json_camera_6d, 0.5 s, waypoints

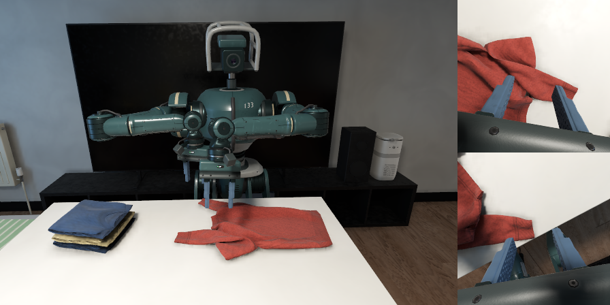R -117 93 998, 0 95 31, -96 -8 26, 52. L -27 142 782, -3 100 8, -100 -2 -9, 54. Base. Camera 1373, -1 -94 -33
{"right": {"position": [-0.117, 0.093, 0.998], "rotation": [-0.277, 0.299, -0.913, -0.961, -0.082, 0.264], "gripper": 0.052}, "left": {"position": [-0.027, 0.142, 0.782], "rotation": [0.092, 0.087, -0.992, -0.995, -0.021, -0.094], "gripper": 0.054}, "base": [0.000, 0.000, 0.000]}

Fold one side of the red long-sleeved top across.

{"right": {"position": [-0.099, 0.114, 1.014], "rotation": [-0.343, 0.301, -0.890, -0.939, -0.106, 0.326], "gripper": 0.048}, "left": {"position": [-0.090, 0.174, 0.811], "rotation": [0.012, 0.070, -0.997, -1.000, -0.012, -0.012], "gripper": 0.046}, "base": [0.000, 0.000, 0.000]}
